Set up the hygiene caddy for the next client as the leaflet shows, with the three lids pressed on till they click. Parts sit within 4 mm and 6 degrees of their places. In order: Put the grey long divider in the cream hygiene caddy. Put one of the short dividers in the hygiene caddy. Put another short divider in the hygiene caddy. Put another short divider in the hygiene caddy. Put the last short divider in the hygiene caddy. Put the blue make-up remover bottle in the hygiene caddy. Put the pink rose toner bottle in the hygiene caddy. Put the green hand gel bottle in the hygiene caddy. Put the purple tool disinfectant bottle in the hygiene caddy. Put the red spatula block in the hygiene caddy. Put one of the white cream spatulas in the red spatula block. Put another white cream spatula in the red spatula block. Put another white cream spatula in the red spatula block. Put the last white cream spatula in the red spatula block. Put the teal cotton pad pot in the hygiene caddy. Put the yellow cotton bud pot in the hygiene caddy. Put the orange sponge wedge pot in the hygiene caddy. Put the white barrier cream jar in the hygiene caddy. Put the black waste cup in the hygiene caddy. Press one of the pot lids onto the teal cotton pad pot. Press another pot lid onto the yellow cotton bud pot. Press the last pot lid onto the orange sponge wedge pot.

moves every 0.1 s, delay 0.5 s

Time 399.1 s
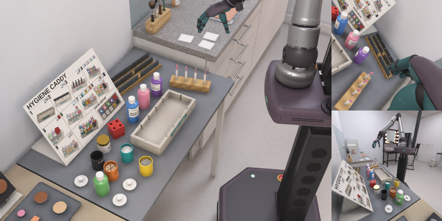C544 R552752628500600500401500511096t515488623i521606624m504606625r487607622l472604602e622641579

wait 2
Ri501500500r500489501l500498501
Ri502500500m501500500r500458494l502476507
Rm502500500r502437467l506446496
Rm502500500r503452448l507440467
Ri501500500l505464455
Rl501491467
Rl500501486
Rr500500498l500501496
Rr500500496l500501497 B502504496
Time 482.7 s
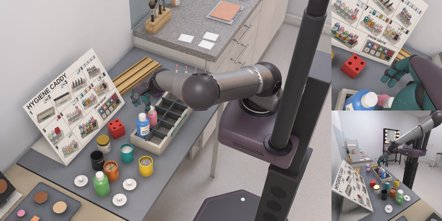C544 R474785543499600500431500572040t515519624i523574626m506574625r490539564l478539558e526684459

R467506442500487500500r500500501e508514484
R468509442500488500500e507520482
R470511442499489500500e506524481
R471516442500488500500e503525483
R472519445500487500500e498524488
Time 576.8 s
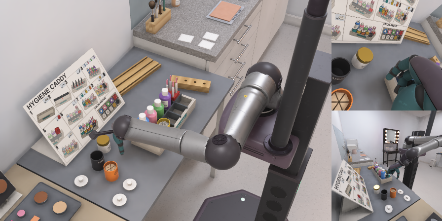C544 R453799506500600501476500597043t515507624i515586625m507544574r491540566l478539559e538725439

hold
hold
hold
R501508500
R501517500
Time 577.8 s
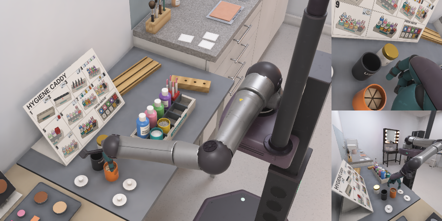C544 R447812500500600500473500596043t515507624i515586625m507544574r491540566l478539559e535732441

hold
hold
Rt500506500i500495500
hold
Rt500505500i500495500
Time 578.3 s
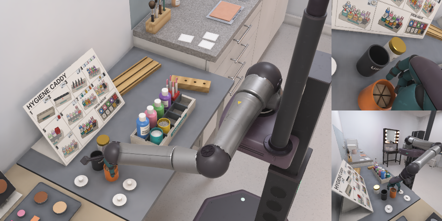C544 R447820501500600500473500596043t515507624i515586625m507544574r491540566l478539559e534738443

Rt500504500i500495500
Rt500504500i500495500
Ri500495500
Rt500502500i500497500
Rt501507500i501493499m500500498r500501498l501500499
Rt501512499i501489498m500500497r500500497l501500497
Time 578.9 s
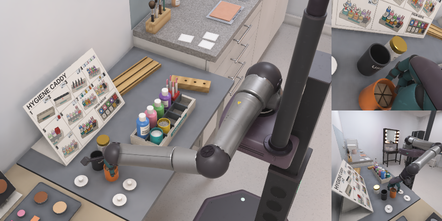C544 R447820501500600500473500596032t515514624i515579626m507544574r491540566l478539559e534738443

Ri501489498m500500497
R501498501t501514498i501487498m500500497r500500497l500500498
R501491501m500500497r500500497l500500498
R503481502m500500497l500500498
R508469507t500513498m500500497r499500497l500501498
R516460514
R527457523m500500497r500501497l500501498e512470490
R537459529
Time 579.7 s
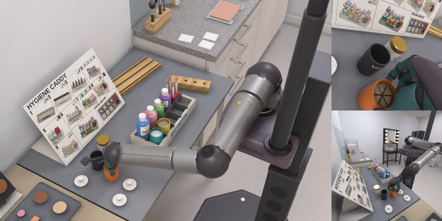C544 R447820501500600500473500596030t515515624i515577625m507544570r491540562l479540556e534737442

R545463532m500500497r500501498l500501498
R549467533
R552469533e518467493
R553472534m500501499r500501499
R552473536
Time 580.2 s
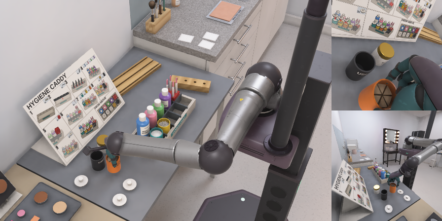C544 R452807506500600499473500596030t515515624i515577625m507544566r490540558l478541553e538726439

R551475538
R549479542t501513498r499502499e500463508
R548484545501500499500
R544490550
R540495552e468452538
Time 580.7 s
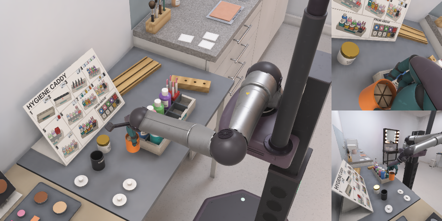C544 R473793519499600499473500596031t515515624i515577625m507545563r490541556l478542551e544710436

R532502552500500500500e459450551
R526506548e457453560
R523511546e458481548
R522516548e455526527
R520523547e454563510
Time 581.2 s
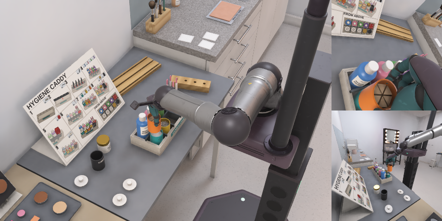C544 R491786535500600500473500596031t515515624i515577625m507545563r490543556l478542551e542696441

R513529538e460574503
R508532525
R505529513
R503523505
R502514502
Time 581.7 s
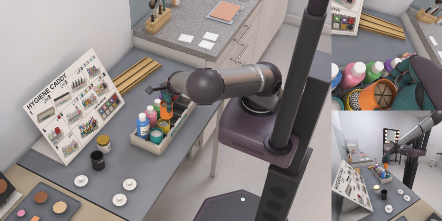C544 R503790557500600499474501596031t515515624i515577625m507545563r490543556l478542551e520690462

hold
hold
hold
hold
R501501500
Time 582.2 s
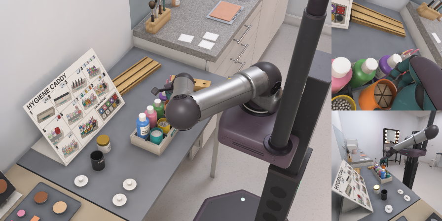C544 R506802566500600500473500596031t515515624i515577625m507545563r490543556l478542551e512711462

R501503499500500501500
R501505499
R501506500
R501507500
R501507501
R501507500
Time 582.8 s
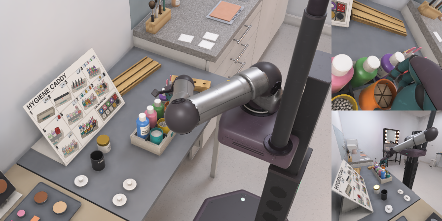C544 R506804566500600500473500596031t515515624i515577625m507545563r490543556l478542551e512712462

R501506500
R501507500
R501507501
R502507501
R502506501
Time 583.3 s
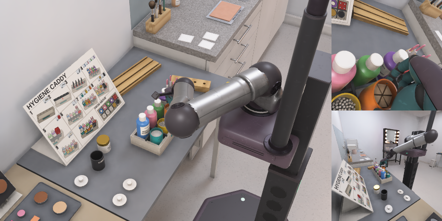C544 R505807566499600500473500596031t515515624i515577625m507545563r490543556l478542551e512716462

R502506500
R501506500
R501507500
R501507501
R501507501
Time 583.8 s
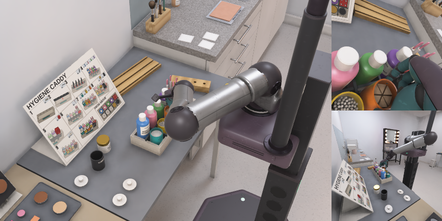C544 R506810566499600500473500596031t515515624i515577625m507545563r490543556l478542551e512719462

R501507500
R501507500
R502506500t502513499
R502505501
hold
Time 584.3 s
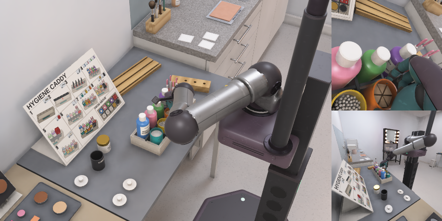C544 R506813566499600500473500596031t515515624i515577625m507545563r490543556l478542551e512723461

R501501500
hold
hold
R501500500t501509499i501492499
Rt500502500i500498500
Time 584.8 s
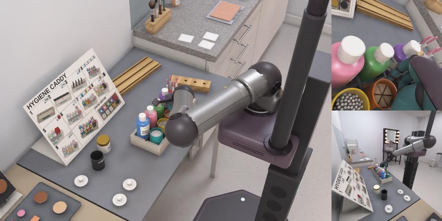C544 R506815566499600500473500596031t516515624i515577625m507545563r490543556l478542551e512725461

R501499500t500498500i500501500
R501497500t500499500
R501488501t500497500i500502500
R501477501t500494500i500506500m500500501r500499501l500500501
R497461499500499500500t500494500i500507500m500499505r500498504l501498503
R491450495500498500500t500497500m500499506r500499503l500499503
R479446489500497500500m500500506r500499506l501498505
R467450484500497500500m500500506l500500503
R455460479500496500500r500500504l500500503e524420513
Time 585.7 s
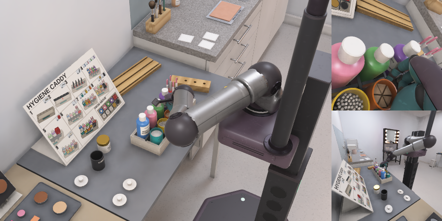C544 R505813566499600500473500596035t515512624i515580625m507545563r490543556l478542551e512722461

R445470476500496500500m500499503r500500502l500500502e522454501
R440481473500495500500r500500502e516497483
R437489472501495500500e509527474
R436499472501494500500l501500501e502540475
R435506474500494500500r500499501e496543483
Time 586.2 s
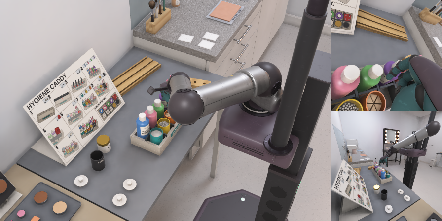C544 R498794562500600499470500595042t515508624i515586625m507544572r490541563l478540557e518690464

R436514475500493500500
R438520475500493500500
R441527474500493500500
R444533474500493500500
R452536477500493501500e487541507
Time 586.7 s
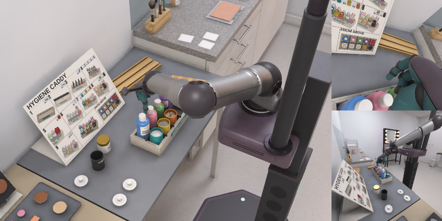C544 R471788551500600500463500593042t515508624i515586625m507543574r490541565l478540559e521697457

R461538481499494501500e489538508
R474534488499496501500
R485528494500497501500
R494517497
R499508499
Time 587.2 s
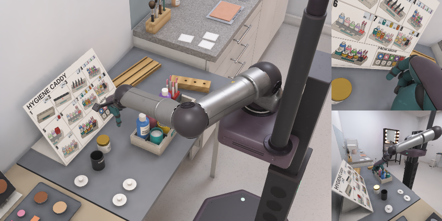C544 R445798540501600500454500589042t515508624i515586625m507543574r490540566l479540559e516714457

hold
hold
hold
R502508501499500500500
R502517501
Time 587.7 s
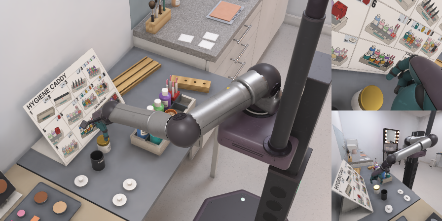C544 R436810536500600500449500586042t515508624i515586625m507543574r490540566l479540559e514724459

R502523501
R501522501
R502519501
R502515501
hold
R501503500
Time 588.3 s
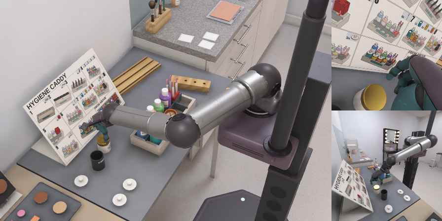C544 R436814536500600500449500586042t515508624i515586625m507543574r490540566l479540559e513726460

hold
Rt499504500i500495500
hold
Rt500504500i500495500
Rt500503500i500495500
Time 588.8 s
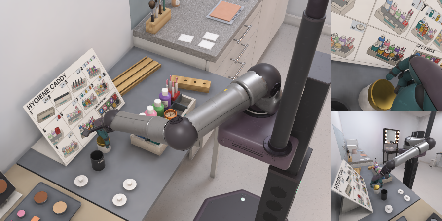C544 R436821536500600500449500586042t515508624i515586625m507543574r490540566l479540559e512729461

Rt500503500i500495500
Rt500503500i500495500
Rt500499500i501500500
Rt501504500i501496500
Rt501509499i501491499m500500497r500500497l500500498
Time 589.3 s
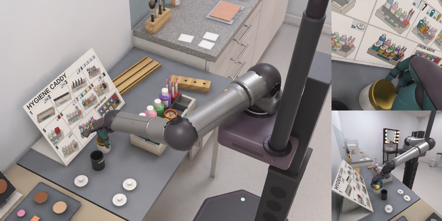C544 R436821536500600500449500586035t515512624i515580625m507543574r490540566l479540559e512729461

Rt501513498i501487498
R501498501m500500497r500500497l501500497
R502490501t501513499i501487498m500500497r500500497
R503479502500501500500t500513499m500500497l501501498e503491496
R510465507500502500500m500500497r500500497l500500498
R518455513500503500500
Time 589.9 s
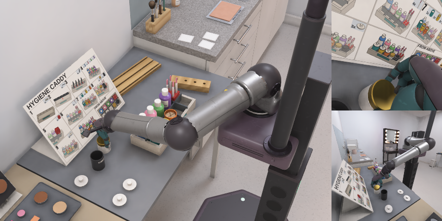C544 R436821536500600500449500586031t515514624i516577625m507543572r490540564l479540558e512729461

R528451521500503500500m500500497r500501497l500500498
R535451528500503500500e504453502
R538452534500503500500m500500497r500501498l500501498e504452506
R540454537500503500500e503454511
R541455537500504500500
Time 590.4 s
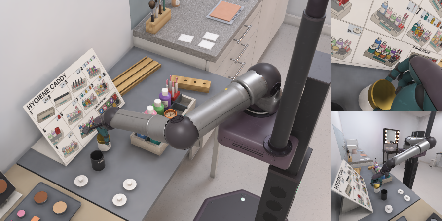C544 R438814537500600500450500587030t515514625i515576625m507543567r490540560l479540555e513723460

R544458536500504500500m500502499r500501499l500501499
R548461534500505500500
R552465533500506499500e509461513
R556470531500507499500t501513498r500501499e510465512
R559475530500507500500e511466514
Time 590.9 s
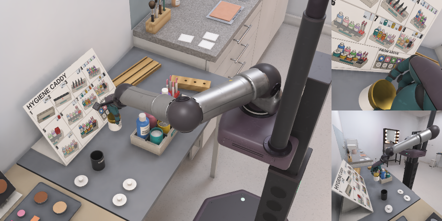C544 R452794549500600500454500589030t515515625i515576625m507543564r490541557l478541552e515702463

R561482528500507500500e511462520
R564488528500507500500e511459528
R565496527500506500500e512453541
R563503525500505500500e514449555
R555509519500504499500e506467545
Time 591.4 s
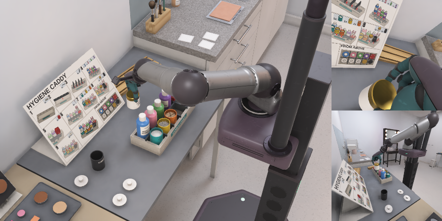C544 R472779563500600500461500592031t515515624i515577625m507545563r490542556l478542551e519684469

R544513515500503499500e490500518
R536516511501502499500
R529523510501502499500
R524534509
R519545508
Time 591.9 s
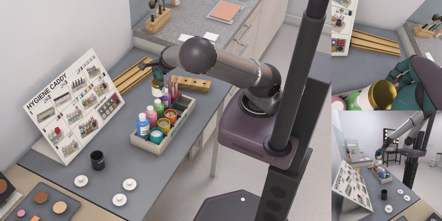C544 R498776574499600499470500595031t515515624i515577625m507545563r490542556l478542551e524665487

R512550505
R507546503
R504537501
R503525500
R502513500
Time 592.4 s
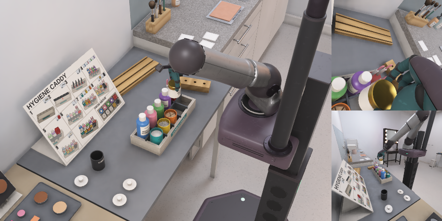C544 R511786578501600500473500596031t515515624i515577625m507545563r490542556l478542551e509686483

R501505500
hold
hold
hold
R501500501500500501500
